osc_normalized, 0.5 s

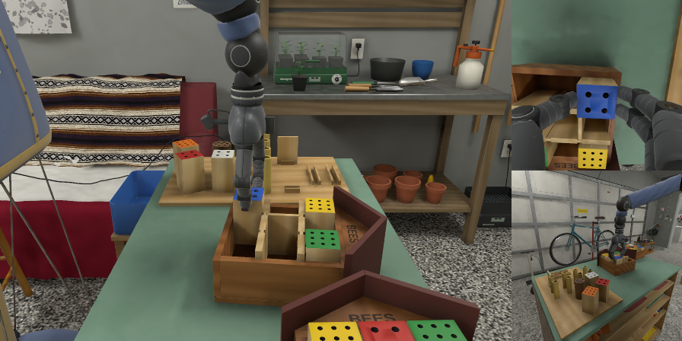R 713 -217 968, 0 0 -100, 12 99 0, 54, tips 0 -39 176, 15 38 178, -15 38 178. Base. Camera 719 -958 1319, 1 92 -38, 100 -1 0

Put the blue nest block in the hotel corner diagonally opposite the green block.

[0.000, 0.002, -0.098, 0.000, 0.000, 0.000, 0.48, 0.000, -0.019, 0.006, 0.000, 0.016, 0.004, 0.000, 0.016, 0.003, 0.000, 0.000, 0.000]
